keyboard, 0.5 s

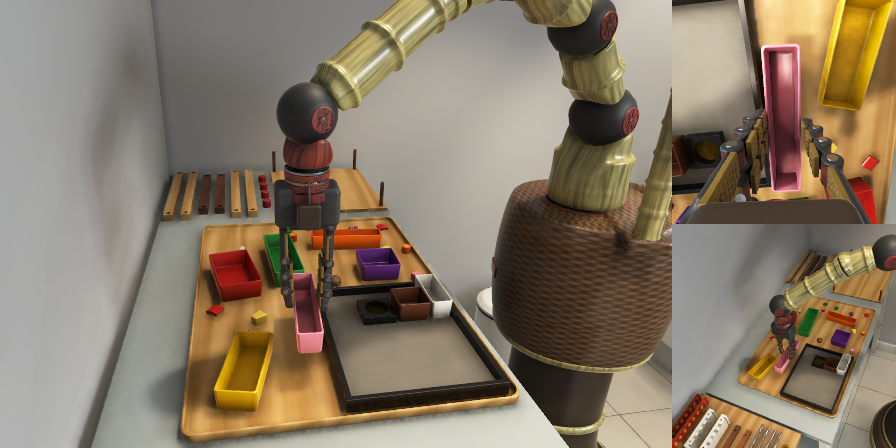R -36 417 699, 0 100 1, -99 0 -13, 37. Base. Camera 1379, 1 39 92, 100 -3 0

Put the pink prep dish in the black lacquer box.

> d38 r25 w45 e32 x6
